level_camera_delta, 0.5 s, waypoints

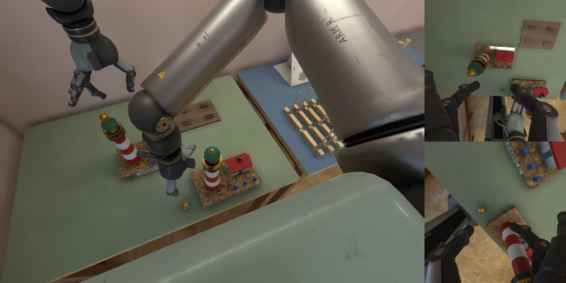R -99 558 229, 1 100 3, 17 -3 99, 66, tips 0 -49 145, 23 102 129, 0 35 147, -23 102 129. L -259 365 397, -1 100 0, 93 1 36, 55, tips 0 37 145, 23 -102 129, 0 -36 147, -23 -103 129. Base. Head -21 57. Camera 1530, 0 84 54, 100 0 0

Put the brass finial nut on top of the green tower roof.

R501604453500455501478t500518500i500500501m500495500r500500500 L500501501500500500501t500501500i500500500m500500500r500501501 B500500500
